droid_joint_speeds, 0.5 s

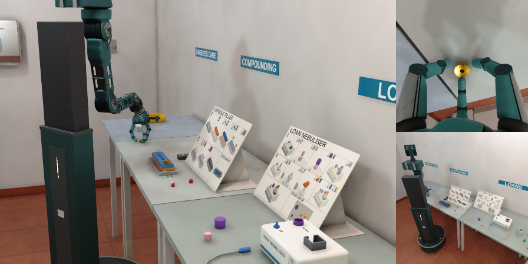R joints -20 2 90 -14 -55 -158, 443 108 19, 0 0 -100, -100 -4 0, 45, tips 0 -31 152, 27 15 153, -27 16 153. Torso joints 830. Base. Camera -1305 -1664 655, 76 60 -23, 62 -78 0

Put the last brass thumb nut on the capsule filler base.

[0.00, 0.00, -0.03, 0.00, 0.03, 0.01, 0.79, 0.000, 0.010, 0.000, -0.010, -0.007, 0.000, 0.012, -0.006, 0.000, 0.000, 0.000, 0.000, 0.000]
